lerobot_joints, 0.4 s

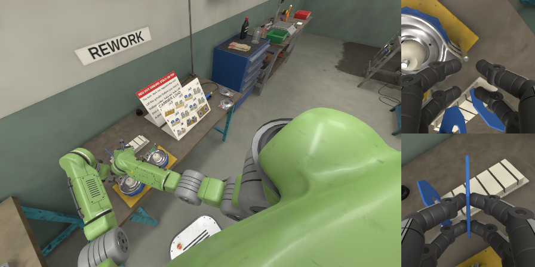R joints -35 7 45 38 132 57 -42, 671 86 167, 77 4 -63, -15 -96 -24, 0, tips 18 -7 146, 18 7 146, -18 8 146, -18 -6 146. L joints -1 -3 48 65 134 121 16, 568 204 166, 20 6 -98, 53 83 16, 15, tips 19 16 146, 18 -15 147, -18 -16 146, -18 16 146. Torso joints 841. Base. Camera 94 -42 859, 49 -35 -80, -57 -82 0
{"right_j1.pos": -34.7, "right_j2.pos": 6.9, "right_j3.pos": 44.9, "right_j4.pos": 37.9, "right_j5.pos": 131.8, "right_j6.pos": 56.7, "right_j7.pos": -41.9, "right_grip.pos": 0, "right_thumb_x.pos": 18.4, "right_thumb_y.pos": -6.6, "right_thumb_z.pos": 146.0, "right_index_x.pos": 18.4, "right_index_y.pos": 7.4, "right_index_z.pos": 145.8, "right_middle_x.pos": -18.4, "right_middle_y.pos": 7.5, "right_middle_z.pos": 145.8, "right_ring_x.pos": -18.4, "right_ring_y.pos": -6.5, "right_ring_z.pos": 146.0, "left_j1.pos": -1.3, "left_j2.pos": -2.6, "left_j3.pos": 47.5, "left_j4.pos": 64.5, "left_j5.pos": 134.4, "left_j6.pos": 121.3, "left_j7.pos": 15.5, "left_grip.pos": 12, "left_thumb_x.pos": 18.6, "left_thumb_y.pos": 16.0, "left_thumb_z.pos": 146.3, "left_index_x.pos": 18.4, "left_index_y.pos": -15.5, "left_index_z.pos": 146.7, "left_middle_x.pos": -18.4, "left_middle_y.pos": -15.9, "left_middle_z.pos": 146.3, "left_ring_x.pos": -18.4, "left_ring_y.pos": 15.5, "left_ring_z.pos": 146.4, "t1.pos": 840.5, "forward.pos": 0.0, "left.pos": 0.0, "turn_left.pos": 0.0}

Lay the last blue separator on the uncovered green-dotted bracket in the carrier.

{"right_j1.pos": -40.8, "right_j2.pos": -3.9, "right_j3.pos": 41.5, "right_j4.pos": 52.4, "right_j5.pos": 109.0, "right_j6.pos": 65.7, "right_j7.pos": -0.1, "right_grip.pos": 0, "right_thumb_x.pos": 18.4, "right_thumb_y.pos": 11.0, "right_thumb_z.pos": 136.5, "right_index_x.pos": 18.4, "right_index_y.pos": -17.2, "right_index_z.pos": 132.3, "right_middle_x.pos": -18.4, "right_middle_y.pos": -16.6, "right_middle_z.pos": 132.0, "right_ring_x.pos": -18.4, "right_ring_y.pos": 18.1, "right_ring_z.pos": 131.3, "left_j1.pos": -4.6, "left_j2.pos": -3.1, "left_j3.pos": 46.5, "left_j4.pos": 64.7, "left_j5.pos": 138.0, "left_j6.pos": 107.4, "left_j7.pos": -9.6, "left_grip.pos": 12, "left_thumb_x.pos": 18.6, "left_thumb_y.pos": 16.2, "left_thumb_z.pos": 146.3, "left_index_x.pos": 18.4, "left_index_y.pos": -16.1, "left_index_z.pos": 146.2, "left_middle_x.pos": -18.4, "left_middle_y.pos": -15.9, "left_middle_z.pos": 146.1, "left_ring_x.pos": -18.4, "left_ring_y.pos": 15.6, "left_ring_z.pos": 146.7, "t1.pos": 840.6, "forward.pos": -0.1, "left.pos": 0.1, "turn_left.pos": 0.0}
